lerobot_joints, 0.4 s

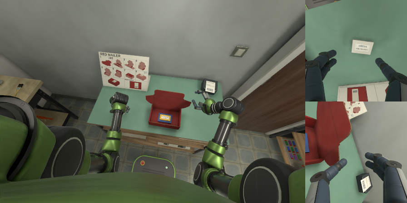R joints 16 -1 115 35 -108 -17, 550 -194 261, 75 49 -45, 61 -22 77, 43, tips 0 -31 146, 12 29 147, -12 30 147. L joints 7 -5 100 -35 -75 -107, 476 321 84, 12 -4 -99, 27 96 -1, 94, tips 0 56 146, 12 -55 147, -12 -55 147. Torso joints 796. Base. Camera 98 11 935, 48 8 -87, 17 -99 0
{"right_j1.pos": 15.9, "right_j2.pos": -1.1, "right_j3.pos": 115.0, "right_j4.pos": 35.1, "right_j5.pos": -107.9, "right_j6.pos": -16.6, "right_grip.pos": 34, "right_thumb_x.pos": 0.0, "right_thumb_y.pos": -30.7, "right_thumb_z.pos": 145.7, "right_index_x.pos": 11.5, "right_index_y.pos": 29.4, "right_index_z.pos": 146.6, "right_middle_x.pos": -11.5, "right_middle_y.pos": 29.6, "right_middle_z.pos": 146.6, "left_j1.pos": 6.7, "left_j2.pos": -4.6, "left_j3.pos": 100.1, "left_j4.pos": -34.9, "left_j5.pos": -75.1, "left_j6.pos": -106.9, "left_grip.pos": 75, "left_thumb_x.pos": 0.0, "left_thumb_y.pos": 56.3, "left_thumb_z.pos": 145.6, "left_index_x.pos": 11.5, "left_index_y.pos": -54.9, "left_index_z.pos": 146.8, "left_middle_x.pos": -11.5, "left_middle_y.pos": -55.4, "left_middle_z.pos": 147.0, "t1.pos": 796.3, "forward.pos": 0.0, "left.pos": 0.0, "turn_left.pos": 0.0}

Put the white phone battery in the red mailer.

{"right_j1.pos": 16.0, "right_j2.pos": -1.1, "right_j3.pos": 115.0, "right_j4.pos": 35.1, "right_j5.pos": -107.9, "right_j6.pos": -16.6, "right_grip.pos": 34, "right_thumb_x.pos": 0.0, "right_thumb_y.pos": -31.0, "right_thumb_z.pos": 145.8, "right_index_x.pos": 11.5, "right_index_y.pos": 29.4, "right_index_z.pos": 146.7, "right_middle_x.pos": -11.5, "right_middle_y.pos": 29.6, "right_middle_z.pos": 146.6, "left_j1.pos": 9.9, "left_j2.pos": -4.2, "left_j3.pos": 98.7, "left_j4.pos": -33.9, "left_j5.pos": -71.4, "left_j6.pos": -110.4, "left_grip.pos": 75, "left_thumb_x.pos": 0.0, "left_thumb_y.pos": 56.4, "left_thumb_z.pos": 144.9, "left_index_x.pos": 11.5, "left_index_y.pos": -54.9, "left_index_z.pos": 146.1, "left_middle_x.pos": -11.5, "left_middle_y.pos": -55.6, "left_middle_z.pos": 146.4, "t1.pos": 796.3, "forward.pos": -0.1, "left.pos": 0.0, "turn_left.pos": 0.0}
